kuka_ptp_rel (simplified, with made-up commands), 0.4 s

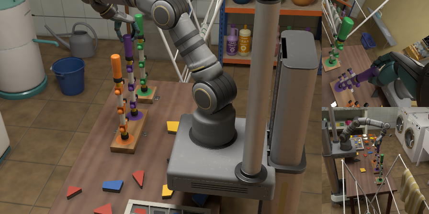R joints 35 32 11 65 -34 108 130, 391 -275 367, 1 -1 -100, -92 -39 0, 22, tips 8 21 104, 21 55 105, 6 57 105. Torso joints 588. Base. Camera -20 1079 1069, 18 -79 -58, -98 -19 -4

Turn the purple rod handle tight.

PTP_REL {A1 0.87, A2 -7.31, A3 1.80, A4 10.83, A5 -4.29, A6 -10.60, A7 -11.54}
GRIP(29.0)
SET_thumb({thumb_x -1.5, thumb_y -10.3, thumb_z 1.2})
SET_index({index_x 0.9, index_y 6.8, index_z 0.7})
SET_middle({middle_x 0.4, middle_y 7.4, middle_z 1.1})
